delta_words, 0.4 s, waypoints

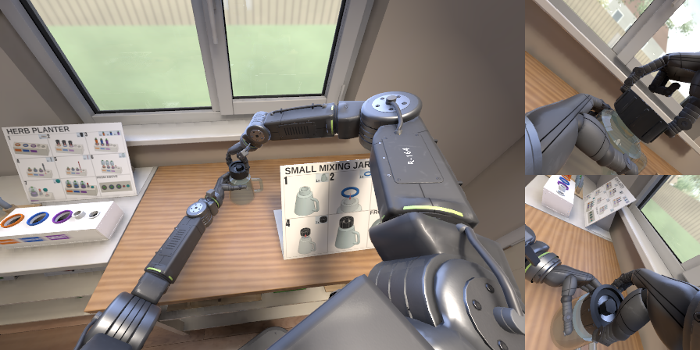R -87 416 495, 3 100 -1, -83 3 56, 66, tips 12 1 104, 20 80 105, 4 80 105, -8 33 49, -18 34 45. L -92 480 497, 88 7 47, 47 0 -88, 80, tips 14 9 103, 18 -82 105, 4 -84 106, -10 -86 103, -23 -88 85. Base. Head -29 43. Camera 1375, 0 68 74, 100 0 0

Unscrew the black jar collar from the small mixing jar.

R left 1 down 1 away 2 ccw 57 tipleft 2 close 15t501514500i499492501m501492500r500500499l500501499 L right 0 tipaway 0 close 15t498469501i499527500m501518499r500508501 B500500500 E501500
